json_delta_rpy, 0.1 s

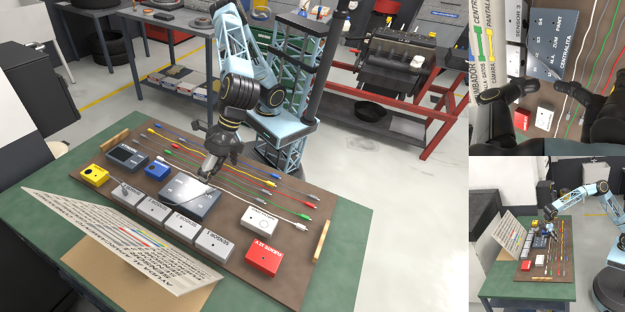R 674 426 120, 35 2 -94, -80 -51 -31, 23, tips 0 -24 158, 30 124 157, 0 22 160, -30 125 157. Base. Camera 933 887 704, -44 -58 -68, -82 56 5

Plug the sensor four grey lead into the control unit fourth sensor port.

{"arm": {"position": {"x": -0.7, "y": -0.3, "z": -0.6}, "rotation": {"roll": -3.5, "pitch": -2.9, "yaw": 5.3}}}
